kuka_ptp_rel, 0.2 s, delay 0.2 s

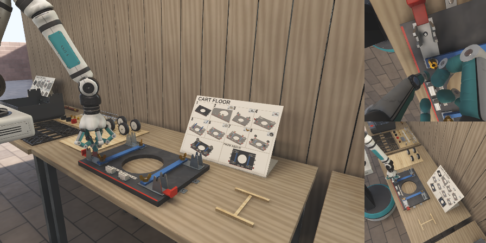R joints 37 15 138 0 26 34, 337 -206 94, 0 0 -100, 34 -94 0, 20, tips 0 0 146, 26 -8 108, 16 22 109, -16 22 108, -26 -8 109. Torso joints 693. Base. Camera -150 -1007 464, 77 57 -28, 60 -80 1

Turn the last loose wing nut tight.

PTP_REL {A1 -0.02, A2 2.00, A3 0.03, A4 -0.03, A5 -2.03, A6 0.05}
GRIP(20.5)
